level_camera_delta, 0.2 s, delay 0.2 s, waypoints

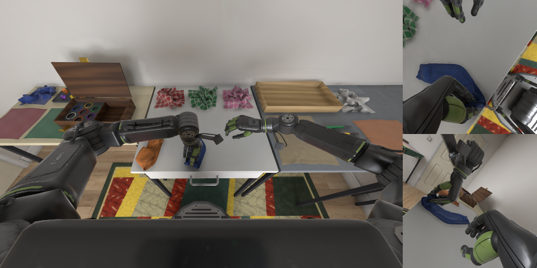R 137 511 350, -48 87 12, -85 -49 21, 24, tips 15 27 124, 21 66 125, 4 67 125, -13 67 122, -27 68 110. L -36 545 233, -19 82 -53, -28 -57 -78, 0, tips 15 -36 126, 21 -52 126, 5 -51 125, -13 -47 122, -28 -49 109. Base. Head 0 55. Camera 1362, 0 82 57, 100 0 0

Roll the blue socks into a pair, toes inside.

R499500499500500500501t500500500i500500500m500500500r500500500l500500500 L508503521475500508499t502476491i499510496m500505498r500500500l500499500 B500500500 E499500
